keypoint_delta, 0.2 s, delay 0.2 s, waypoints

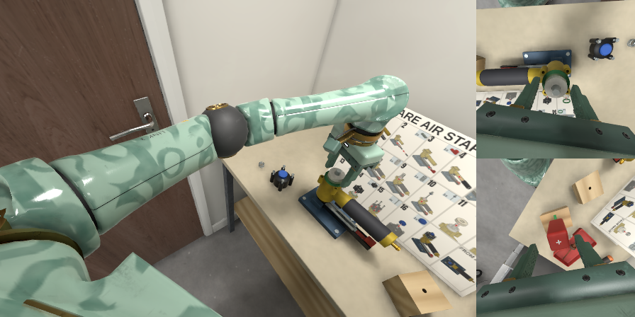R 451 314 -47, -1 100 0, 12 0 99, 66. L 255 403 327, 0 100 0, -28 0 96, 56. Base. Camera 570, 0 73 68, 100 0 0

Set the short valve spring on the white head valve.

R499500499501500502502500502 L489457512504500483496500514 B500500500
